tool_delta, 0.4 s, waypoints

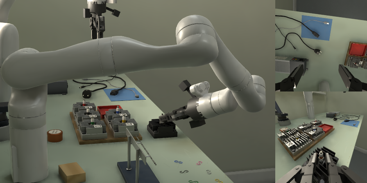R 106 448 1430, -73 41 55, 61 1 79, 23. L -163 251 1877, 0 100 0, 35 0 -94, 85. Camera 511, 0 25 97, 100 -1 0

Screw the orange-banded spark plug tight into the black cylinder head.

R510504503521452484500
